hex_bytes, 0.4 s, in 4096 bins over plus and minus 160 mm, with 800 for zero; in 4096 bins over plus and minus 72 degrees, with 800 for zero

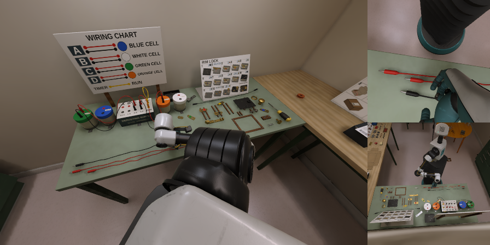R -23 598 389, 25 65 71, -6 75 -66, 25, tips 16 19 106, 16 75 108, 6 44 75, -10 40 66, -22 39 59. Base. Head -64 50. Camera 658, 0 77 64, 100 -1 0

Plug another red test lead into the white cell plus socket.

8348BE82D5957FE648BC8800800800800800800800800800800800800800800800800800800800800
